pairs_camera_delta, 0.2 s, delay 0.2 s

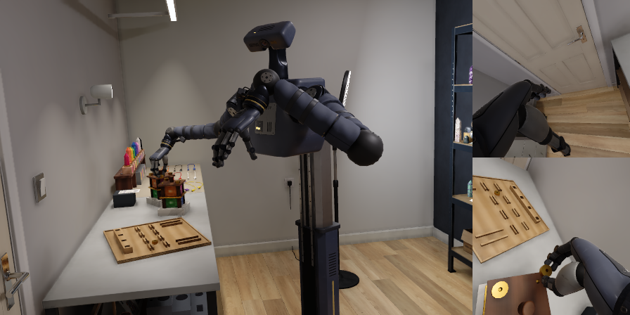R -380 84 2226, 4 99 14, -67 13 -73, 16, tips 15 31 124, 24 64 126, 6 61 125, -10 43 56, -22 41 51. L -2 4 1178, 6 99 16, 84 -14 52, 96, tips 15 12 123, 21 -106 124, 4 -106 125, -13 -107 122, -28 -104 102. Base. Camera 625, -6 -99 -16

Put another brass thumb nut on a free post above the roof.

R: position x=+4 y=+3 z=+11 rotation rx=+0.4 ry=-0.8 rz=-0.6 grip=-15 thumb thumb_x=+2 thumb_y=+11 thumb_z=-3 index index_x=-1 index_y=-8 index_z=-2 middle middle_x=+0 middle_y=-2 middle_z=-1 ring ring_x=+0 ring_y=+0 ring_z=+0 little little_x=+0 little_y=+0 little_z=+0 | L: position x=+0 y=+0 z=+0 | base forward=+0 left=+0 turn_left=+0.0
